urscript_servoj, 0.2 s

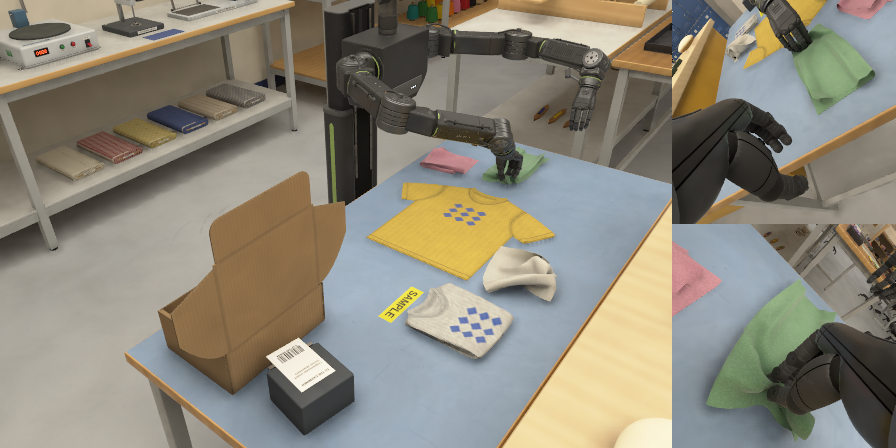R joints 89 34 -104 81 124 -52 -59, 545 -78 13, -1 0 -100, 0 100 0, 0, tips 12 29 104, 21 38 104, 4 40 105, -11 38 103, -23 40 92. L joints 88 37 -86 52 121 -76 -69, 629 227 92, 0 0 -100, -17 99 0, 35, tips 13 -15 105, 18 -63 106, 3 -63 105, -11 -64 102, -23 -65 92. Torso joints 614. Base. Camera 1201 -1581 882, -56 63 -55, 76 65 -4
servoj([1.5579, 0.5955, -1.8168, 1.4072, 2.1589, -0.9061, -1.0213]) # right
rq_move(255) # right
set_thumb([0.012, 0.029, 0.104]) # right
set_index([0.021, 0.038, 0.104]) # right
set_middle([0.004, 0.040, 0.105]) # right
set_ring([-0.011, 0.038, 0.103]) # right
set_little([-0.023, 0.040, 0.092]) # right
servoj([1.5327, 0.6453, -1.4978, 0.9083, 2.1136, -1.3286, -1.2071]) # left
rq_move(143) # left
set_thumb([0.013, -0.015, 0.105]) # left
set_index([0.018, -0.063, 0.106]) # left
set_middle([0.003, -0.063, 0.105]) # left
set_ring([-0.011, -0.064, 0.102]) # left
set_little([-0.023, -0.065, 0.092]) # left
set_torso([0.614])
set_base([0.000, 0.000, 0.0000])

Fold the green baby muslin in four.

servoj([1.5704, 0.5892, -1.8130, 1.4157, 2.1565, -0.9089, -1.0014]) # right
set_thumb([0.015, 0.049, 0.097]) # right
set_index([0.016, 0.031, 0.101]) # right
set_middle([0.004, 0.035, 0.102]) # right
set_ring([-0.011, 0.038, 0.102]) # right
servoj([1.5328, 0.6467, -1.4977, 0.9106, 2.1135, -1.3279, -1.2064]) # left
rq_move(142) # left
set_thumb([0.013, -0.014, 0.105]) # left
set_index([0.018, -0.063, 0.105]) # left
set_middle([0.003, -0.064, 0.105]) # left
set_ring([-0.011, -0.063, 0.102]) # left
set_base([0.000, 0.000, -0.0001])
